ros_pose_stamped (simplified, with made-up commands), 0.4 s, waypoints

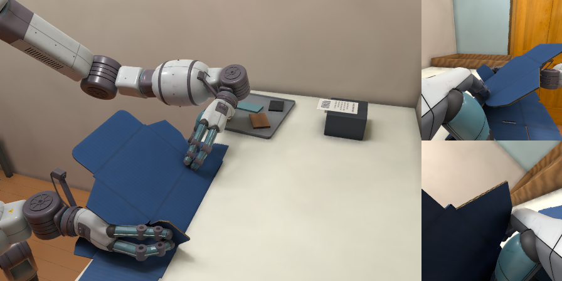R 616 357 843, 37 92 -12, 93 -35 12, 119, tips 21 -14 152, 30 129 154, 6 130 155. L 474 563 843, -15 -63 -77, -77 56 -31, 119, tips 21 14 152, 28 -130 153, 6 -130 154. Base. Camera 1113 106 1370, -65 54 -53, 66 75 -5
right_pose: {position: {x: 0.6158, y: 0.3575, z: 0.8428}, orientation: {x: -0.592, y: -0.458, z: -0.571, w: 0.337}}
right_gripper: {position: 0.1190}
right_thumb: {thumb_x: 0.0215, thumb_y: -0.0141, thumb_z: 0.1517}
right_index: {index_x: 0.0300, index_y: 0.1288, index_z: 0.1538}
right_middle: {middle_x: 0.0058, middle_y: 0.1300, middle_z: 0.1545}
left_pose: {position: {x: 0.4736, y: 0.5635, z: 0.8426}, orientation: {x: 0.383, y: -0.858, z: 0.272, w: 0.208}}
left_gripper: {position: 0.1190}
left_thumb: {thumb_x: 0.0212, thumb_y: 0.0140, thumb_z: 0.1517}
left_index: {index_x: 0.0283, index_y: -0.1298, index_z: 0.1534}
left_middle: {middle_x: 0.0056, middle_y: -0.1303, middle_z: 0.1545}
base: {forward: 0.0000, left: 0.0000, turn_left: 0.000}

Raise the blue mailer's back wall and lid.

right_pose: {position: {x: 0.6153, y: 0.3652, z: 0.8417}, orientation: {x: -0.592, y: -0.458, z: -0.571, w: 0.337}}
right_thumb: {thumb_x: 0.0215, thumb_y: -0.0136, thumb_z: 0.1520}
right_index: {index_x: 0.0300, index_y: 0.1339, index_z: 0.1518}
right_middle: {middle_x: 0.0058, middle_y: 0.1295, middle_z: 0.1545}
left_pose: {position: {x: 0.4727, y: 0.5604, z: 0.8298}, orientation: {x: 0.368, y: -0.860, z: 0.292, w: 0.200}}
left_gripper: {position: 0.1098}
left_thumb: {thumb_x: 0.0038, thumb_y: 0.0108, thumb_z: 0.1497}
left_index: {index_x: 0.0314, index_y: -0.1273, index_z: 0.1538}
left_middle: {middle_x: 0.0059, middle_y: -0.1309, middle_z: 0.1546}
base: {forward: 0.0000, left: 0.0001, turn_left: 0.000}
